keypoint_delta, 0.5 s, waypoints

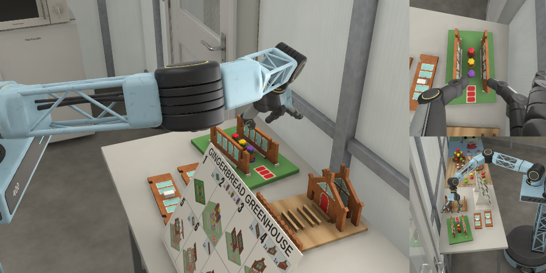R 161 702 1252, -14 88 46, 90 -8 43, 38, tips 0 -32 175, 30 121 161, 0 30 178, -30 121 160. Camera 879, -1 52 86, 100 2 0

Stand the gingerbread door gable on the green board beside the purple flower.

R561481339494496507505497505t500500500i500504496m500500500r500504497
